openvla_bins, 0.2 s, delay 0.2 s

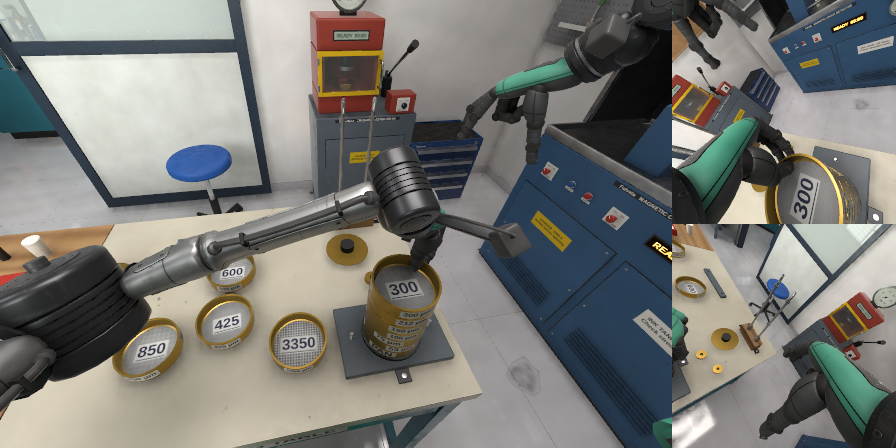R 271 -136 471, -1 74 67, -64 -52 57, 96, tips 15 -12 123, 24 105 124, 6 106 125, -10 40 66, -21 39 60. L 134 60 452, -1 74 67, -57 55 -61, 2, tips 15 -38 124, 24 -55 125, 6 -55 126, -10 -43 56, -22 -42 51. Base. Camera 1320, 2 -74 -68

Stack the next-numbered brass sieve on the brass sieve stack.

128 128 128 128 128 128 255 128 128 128 128 128 128 128 128 128 128 128 128 128 128 128 116 118 120 128 128 128 51 128 130 128 128 127 128 128 127 128 128 128 129 128 129 131 128 128 128
